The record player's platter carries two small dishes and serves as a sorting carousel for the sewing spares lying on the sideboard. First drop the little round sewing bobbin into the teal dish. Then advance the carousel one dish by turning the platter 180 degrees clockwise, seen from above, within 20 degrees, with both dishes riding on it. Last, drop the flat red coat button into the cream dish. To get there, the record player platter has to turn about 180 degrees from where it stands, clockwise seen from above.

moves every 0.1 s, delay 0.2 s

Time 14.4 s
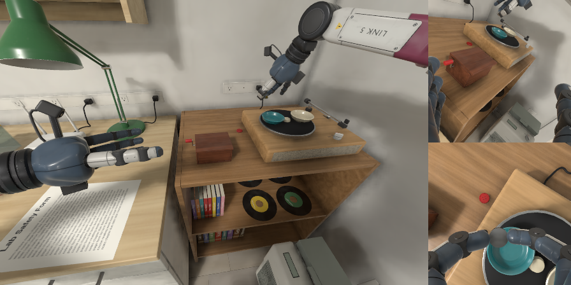C538 R553552380473589535574496568017t500481629i523593636m500515631r477593637e608513289 L466550307580519557560462429126t500576645i523426647m500426647r477426647e361525221

R504523499
R500512499
hold
hold
hold
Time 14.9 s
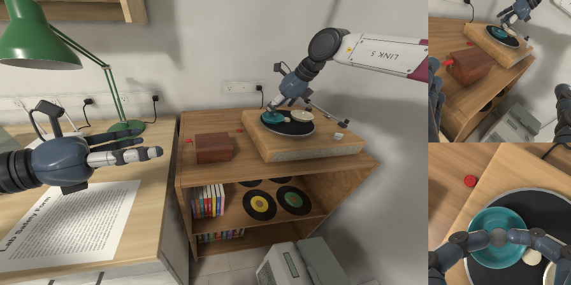C538 R558563379473590535574496567017t500481629i523593636m500515631r477593637e611518288 L466549307580519557560462429126t500576645i523426647m500426647r477426647e361525221

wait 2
R499505500
R498510500500501500500
R497512499
R497510499t500501500
Rm500499500
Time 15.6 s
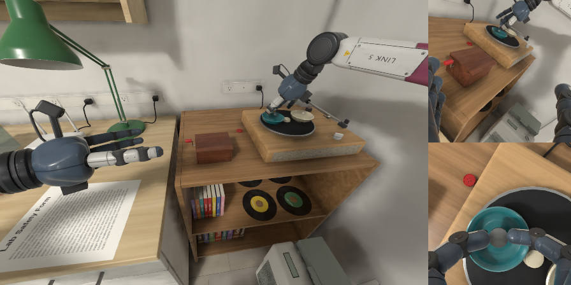C538 R558566378473590535575496566017t500481629i523593636m500515631r477593637e612518288 L466550307580519557560462429126t500576645i523426647m500426647r477426647e361525221

R500502500t500499500m500501500
Rt500498500m500502500
Rt500496500m500504500
hold
Rt500499500i500503498m500503500r500503498
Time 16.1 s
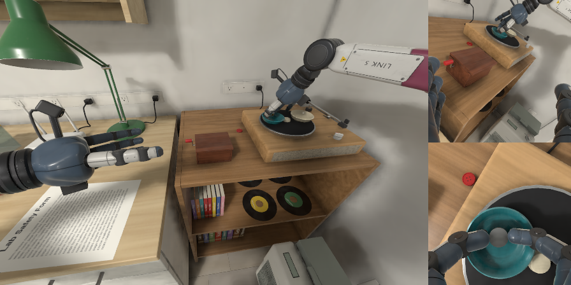C538 R557568378473590535575496566020t500479629i523593636m500517631r477593637e612519289 L466550307580519557560462429126t500576645i523426647m500426647r477426647e361525221

Ri500506496r500506495
R500499500i500507495r500507495
R500491500i500506495r500506496
R500483500t500497500i500504496m500504500r500504497
R500479500t500489501m500512500r500502498
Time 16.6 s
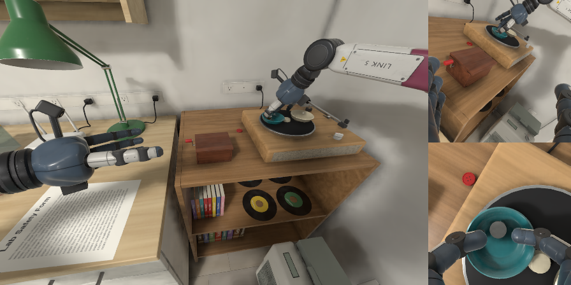C538 R557567378473590535575496566025t500478629i523599632m500520631r477599632e612519289 L466550307580519557560462429126t500576645i523426647m500426647r477426647e361525221

R500481500t500485506i500502499m500520511
R499488500t500478515i500501500m500522515r500504496
Rt500480514r500504496
Rm500508505
Rm500503502
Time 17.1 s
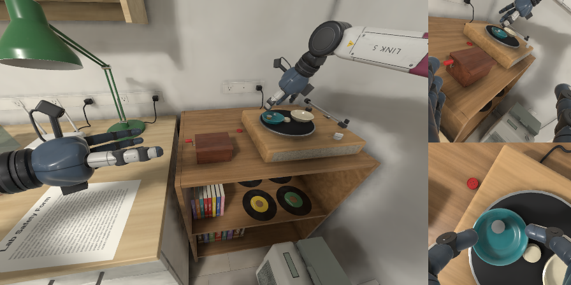C538 R557559378473590535575496566066t500460639i523603629m500543643r477599633e610516288 L466550307580519557560462429126t500576645i523426647m500426647r477426647e361525221

hold
Ri500500499
R501500500r500504496
R507499497501499497500i500501499
R516497492502499495500e510494491
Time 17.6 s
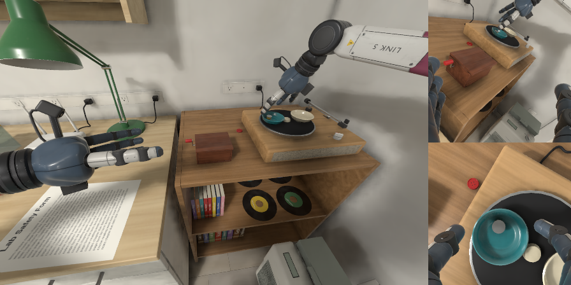C538 R557559378473590535575496566081t500450645i523601631m500548647r477598633e610516288 L466550307580519557560462429126t500576645i523426647m500426647r477426647e361525221

R526494487504498491500i500503498r500504496e517492484
R533494483506497487500i500503497e522496481
R536495481507496484500i500502498e525505480
R537498481507496483500r500504496e526512480
R534506484507497485500e524514481
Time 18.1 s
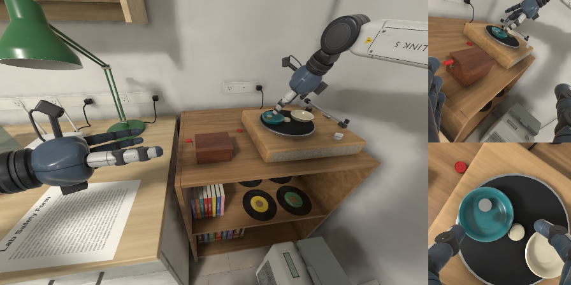C538 R571557371488590542569477568081t500450645i523602630m500548647r477598633e620515280 L466550307580519557560462429126t500576645i523426647m500426647r477426647e361525221

R528518486506498487500
R518521491503499492500
R509517496501499497500r500504496
R503512498
R501510500
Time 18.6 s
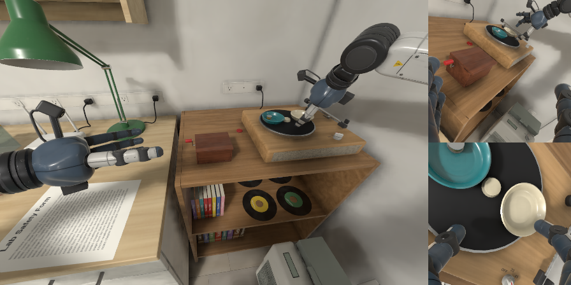C538 R584563366503587550561459568081t500450645i523603629m500548647r477598634e629520273 L466550307580519557560462429126t500576645i523426647m500426647r477426647e361525221

R500506500
Rr500504496
R500503500
hold
hold
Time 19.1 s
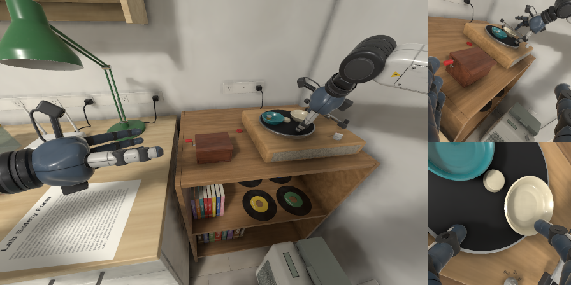C538 R584566366502587550561459568079t500451645i523603629m500548647r477597634e629521273 L466550307580519557560462429126t500576645i523426647m500426647r477426647e361525222

R494503500t500498500r500504497
R487504500t500497500
R481504502
R478504504r500504496
R476504508t500496501
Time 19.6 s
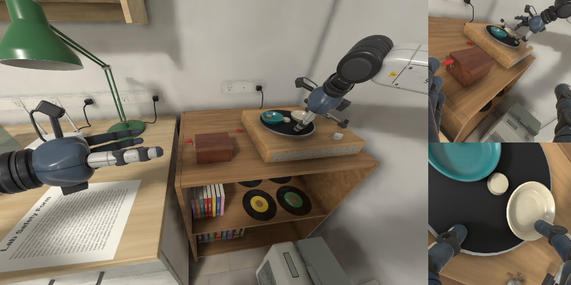C538 R579566366502587550561460568079t500452645i523603629m500548647r477599632e628520275 L466550308580519557560462429126t500576645i523426647m500426647r477426647e361525222

R474504511501501499500r500504497
R474504517501501500500r500502498
R475504522501502500500t500496500r500503497
R479504527
R483504531502502500500t500496500
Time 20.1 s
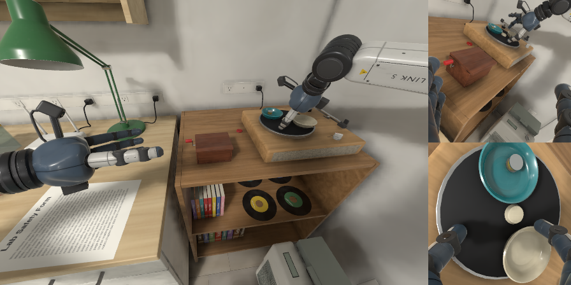C538 R566566372502587550562460567080t500451645i523603629m500548647r477601630e617517284 L466550308580519557560462429126t500576645i523426647m500426647r477426647e361525222

R489504535
R495504537502502500500t500496500
R503504537503502500500
R510504536503502500500
R517505532502502500500
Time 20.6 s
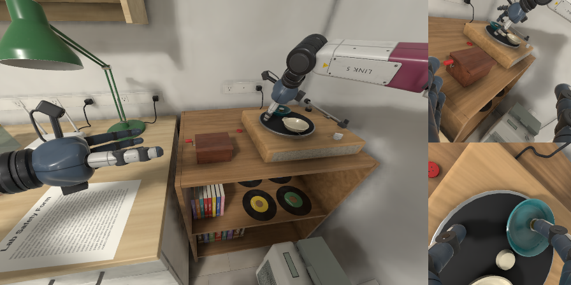C538 R562565390502586551565460564080t500451645i523603629m500548647r477602629e604518293 L466550308580519557560462429126t500576645i523426647m500426647r477426647e361525222

R521505529502502500500t500496500
R524505524
R526504519502501499500
R525504514
R524505510
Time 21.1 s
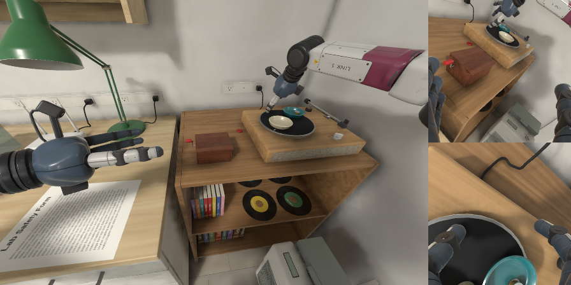C538 R572565403502585553568460562080t500450645i523603629m500548647r477602629e597522298 L466550308580519557560462429126t500576645i523426647m500426647r477426647e361525222

R520505506
R517504504
R511502502
R505497501
R501486501
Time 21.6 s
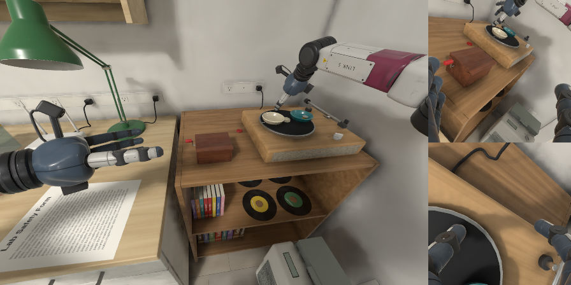C538 R581565406502585553568460562080t500450645i523603629m500548647r477602629e598523298 L466550307580519557560462429126t500576645i523426647m500426647r477426647e361525222

R500475501
R499470500t500502500
R499473500t500503500
R499483500
hold
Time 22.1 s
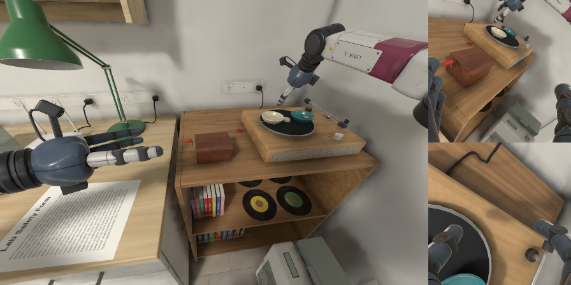C538 R581554406503584553567459561082t500448645i523603629m500548647r477602629e594518298 L466549307580519557560462429126t500576645i523426647m500426647r477426647e361525221

hold
hold
hold
R490500497499498499500t500503500m500496500
R479500493497495496500t500510494m500488490
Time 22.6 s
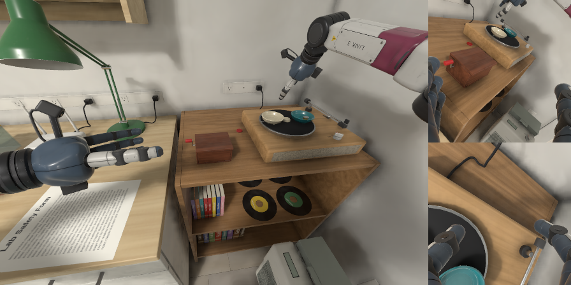C538 R581552406503584553567459561081t500449645i523603629m500548647r477602629e594518298 L466550307580519557560462429126t500576645i523426647m500426647r477426647e361525221

R468500490495491493500t500511491m500488489
R463500487494488491500t500509491m500488486
R462500487493486490500t500509489m500497493
R462500487493485490500t500509491m500497495
R463500488492485490500t500507495m500501500
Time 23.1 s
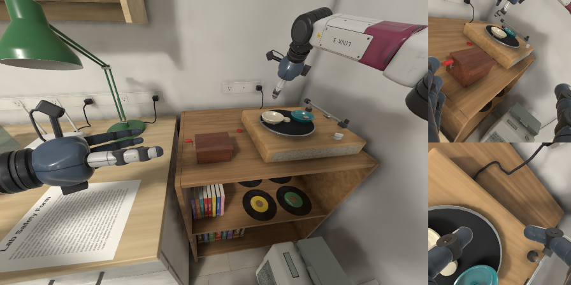C538 R563552400506589546547457577050t500464634i523603629m500532632r477602629e588515299 L466550307580519557560462429126t500576645i523426647m500426647r477426647e361525221

R466500488492485490500t500502504i500498502m500493498r500498502
R467499489492485490500t500493506i500501500m500497499r500501500
R467500489493485490500t500497500
R467503489493486489500t500501496
R469508490493486489500t500504495
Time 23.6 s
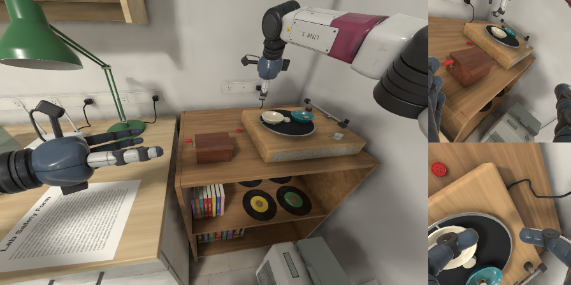C538 R546552393511592536517462591045t500466632i523602629m500529631r477602629e574513301 L466550307580519557560462429126t500576645i523426647m500426647r477426647e361525221

R471513490492485490500t500502499i500499500m500494498r500499500
R473519491492485490500t500506499i500497503m500487495r500497502
R478526493493486489500t500502499i500501499m500499500r500501499
R483532495493486489500t500500499i500504496m500506502r500502498
R489538497493485490500i500503497r500503498
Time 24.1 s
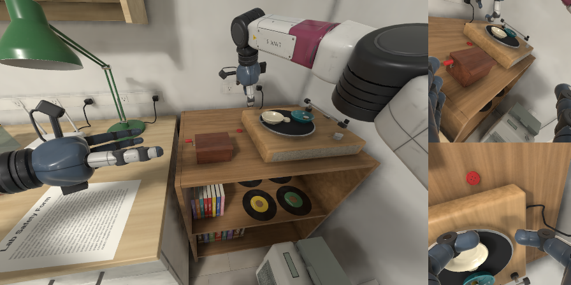C538 R533560389520594529488473596032t500471629i523599632m500521628r477597634e559516303 L466550307580519557560462429126t500576645i523426647m500426647r477426647e361525221

R494542498493486490500r500504496
R498542499494488491500
R499539500495490493500r500504497
R500532501498494496500
R500523500
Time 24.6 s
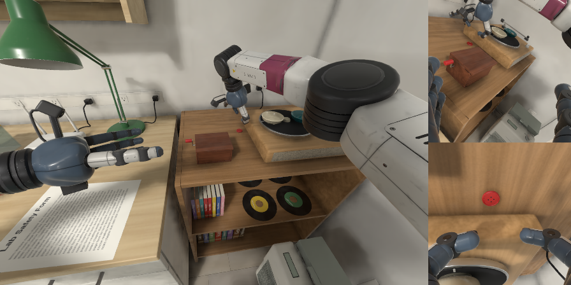C538 R530582388530593523462489592042t500469628i523602629m500529631r477602630e552527305 L466550307580519557560462429126t500576645i523426647m500426647r477426647e361525221

R500512500500500500500
R500504500
hold
hold
hold
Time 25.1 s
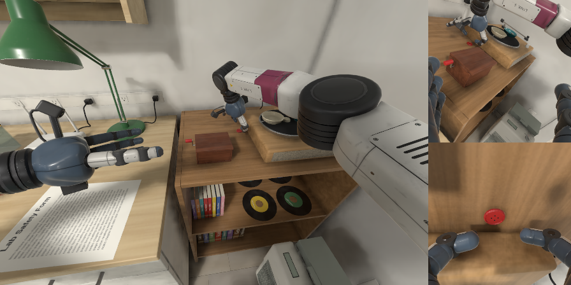C538 R530587388530592523461489591042t500469629i523602629m500529631r477603629e552530305 L466550307580519557560462429126t500576645i523426647m500426647r477426647e361525221

R501507500498498499500t500503500m500498499
R503514500497496498500t500504500i500495504m500495499r500495504
R502516500497496498500t500502500i500501500m500499500r500499500
R501512500498498499500t500503499i500498502m500496499r500498502
R500509499t500500501i500502498m500499500r500503498
R500507500t500502500i500498502m500496499r500498502
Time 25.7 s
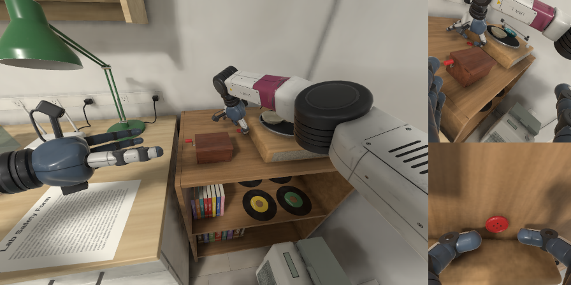C538 R531591388531593521457494590037t500472629i523601630m500526630r477600631e549534305 L466550307580519557560462429126t500576645i523426647m500426647r477426647e361525221

R501505501t500500501i500502498m500501501r500501499
hold
hold
hold
hold
